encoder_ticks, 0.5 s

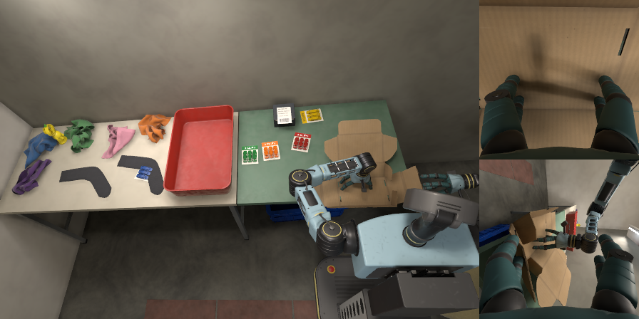R joints -28 57 20 122 131 -75 -80, 341 -198 170, 1 96 -28, 1 28 96, 112, tips 19 -67 131, 19 66 131, -19 66 131, -19 -68 130. L joints 72 23 -90 97 71 -85 -15, 436 30 14, 0 0 -100, 2 100 0, 112, tips 19 66 131, 19 -66 131, -19 -66 131, -19 66 131. Torso joints 667. Base. Camera -194 391 1390, 50 14 -85, 2 -99 -15
1726,2692,2281,3435,3534,1192,1137,112,19,-67,131,19,66,131,-19,66,131,-19,-68,130,2862,2308,1021,3156,2860,1086,1872,112,19,66,131,19,-66,131,-19,-66,131,-19,66,131,667,0,0,2048

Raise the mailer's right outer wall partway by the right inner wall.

2061,2775,1939,3562,3413,1418,1374,112,19,-67,131,19,66,131,-19,66,131,-19,-64,131,2854,2305,1014,3146,2855,1096,1866,101,19,62,132,19,-60,133,-19,-59,133,-19,57,135,666,0,0,2048
